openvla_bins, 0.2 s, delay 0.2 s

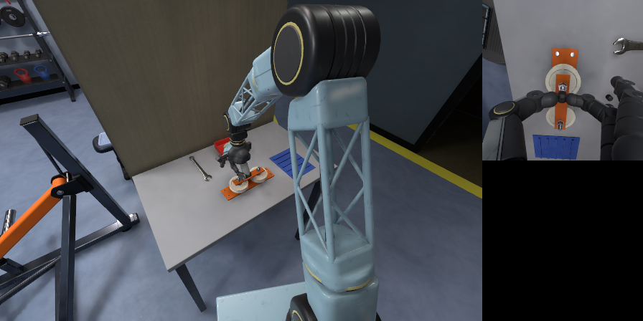R -12 60 932, 1 74 67, -56 -55 62, 12, tips 0 -20 157, 30 96 176, 0 15 160, -30 96 176. Camera 789, 0 -73 -69

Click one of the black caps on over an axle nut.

128 133 132 128 128 128 0 128 128 128 128 128 128 128 128 128 128 128 128
